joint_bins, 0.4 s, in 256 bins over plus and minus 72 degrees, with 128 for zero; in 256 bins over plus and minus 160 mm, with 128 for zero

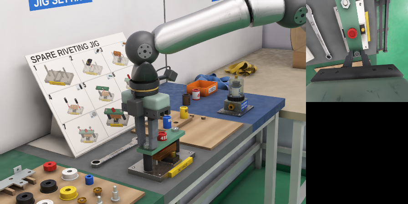R joints -63 59 -25 51 22 73 140, 456 555 86, 0 0 -100, -99 12 0, 25. Torso joints 515. Camera -113 1349 495, 54 -78 -30, -83 -56 -4

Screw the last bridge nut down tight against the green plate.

133 127 140 128 118 127 72 58 128
